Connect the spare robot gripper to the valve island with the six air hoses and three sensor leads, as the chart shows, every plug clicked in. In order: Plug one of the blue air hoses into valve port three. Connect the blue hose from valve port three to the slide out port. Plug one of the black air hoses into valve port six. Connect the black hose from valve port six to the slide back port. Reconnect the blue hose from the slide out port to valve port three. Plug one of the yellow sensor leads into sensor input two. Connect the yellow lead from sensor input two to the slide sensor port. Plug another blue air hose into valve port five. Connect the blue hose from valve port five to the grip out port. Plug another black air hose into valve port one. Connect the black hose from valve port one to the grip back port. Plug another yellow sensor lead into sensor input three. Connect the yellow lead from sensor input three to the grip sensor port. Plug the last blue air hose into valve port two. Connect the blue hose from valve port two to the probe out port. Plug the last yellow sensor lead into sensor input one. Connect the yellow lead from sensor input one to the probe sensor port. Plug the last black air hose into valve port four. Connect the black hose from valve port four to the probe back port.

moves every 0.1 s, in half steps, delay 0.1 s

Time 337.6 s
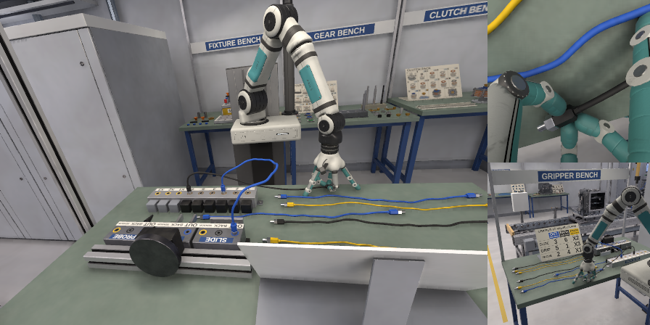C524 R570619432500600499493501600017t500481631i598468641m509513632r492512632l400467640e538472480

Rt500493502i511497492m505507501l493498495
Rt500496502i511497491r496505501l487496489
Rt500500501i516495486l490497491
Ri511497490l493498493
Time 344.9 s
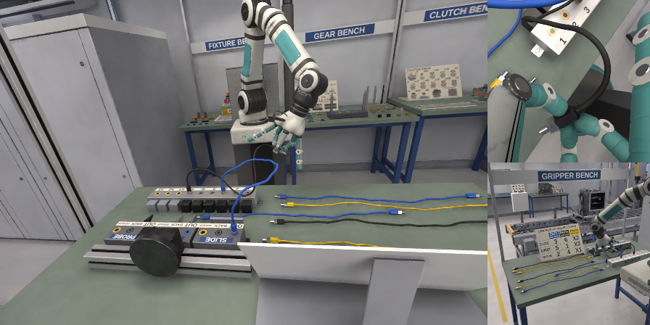C524 R523576434451587508545517587013t500484633i600468640m508511631r493511631l402468641e519458500

R504498501464562508500t500513489m498492496r501493497
R504500501465562506500
R502500501465562506500
R503498500464562505500
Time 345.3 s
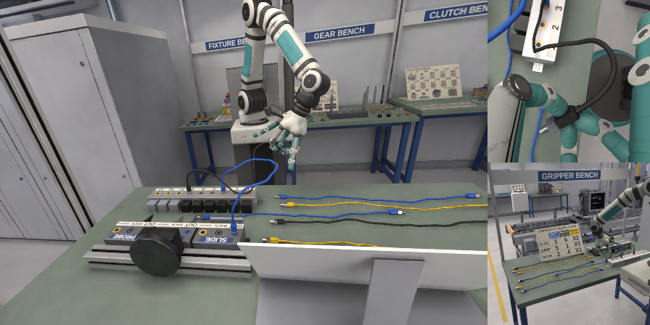C524 R524576433450586508577539551013t500484633i600468640m508511632r492511631l402468641e520459500

R504498501464564505500
R504498501464564505500
R502500501464562505500
R500500500465562503500
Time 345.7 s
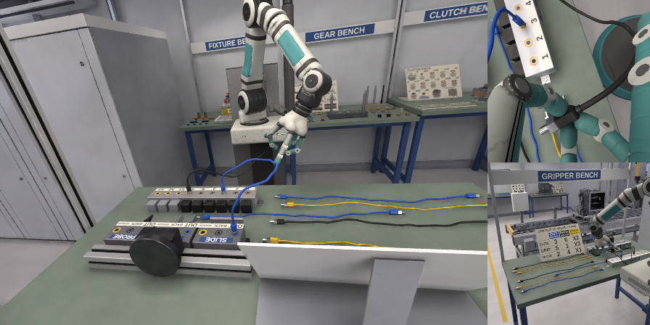C524 R525576433451587508587550499013t500484633i600468640m508511632r492511631l402468641e520459499

R500502497466562499500
R496506495466562489500
R492510494467560480500
R487512490471560475500
